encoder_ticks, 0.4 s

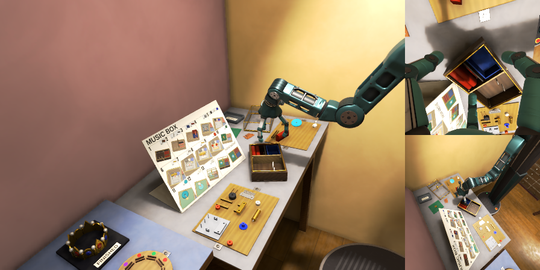R joints -13 23 89 -28 -83 -136, 549 56 105, 0 1 -100, -82 57 0, 107, tips 0 -62 153, 54 31 152, -54 31 153. Torso joints 763. Base. Camera -16 1024 734, 63 -61 -48, -73 -67 -10
1901,2310,3058,1728,1102,496,107,0,-62,153,54,31,152,-54,31,153,763,0,0,2048

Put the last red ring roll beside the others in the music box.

2021,2311,3037,1665,1056,608,107,0,-62,153,54,31,152,-54,31,153,763,0,0,2048
